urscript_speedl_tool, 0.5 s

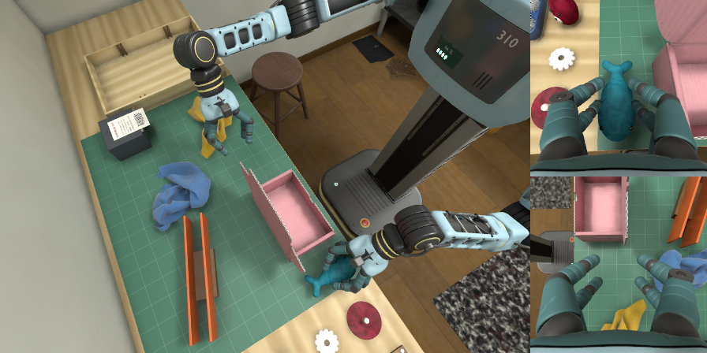R -99 559 350, 25 87 -43, -87 1 -49, 48, tips 19 -32 131, 19 32 131, -19 32 131, -19 -32 131. L 142 674 53, -60 74 -30, -45 0 89, 28, tips 19 19 131, 19 -26 131, -19 -31 132, -19 26 132. Base. Camera 731, -4 91 41, 100 4 0

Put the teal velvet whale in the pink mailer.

speedl(in_tool([0.000, 0.000, 0.000, 0.00, 0.00, 0.00]), a=5) # right
rq_move(144) # right
set_thumb([0.000, 0.000, 0.000]) # right
set_index([0.000, 0.000, 0.000]) # right
set_middle([0.000, 0.000, 0.000]) # right
set_ring([0.000, 0.000, 0.000]) # right
speedl(in_tool([0.083, 0.073, -0.083, -0.63, -0.04, 0.75]), a=5) # left
rq_move(230) # left
set_thumb([0.000, -0.014, -0.001]) # left
set_index([0.000, 0.014, -0.001]) # left
set_middle([0.000, 0.008, -0.002]) # left
set_ring([0.000, -0.010, -0.001]) # left
set_base([0.000, 0.000, 0.000])
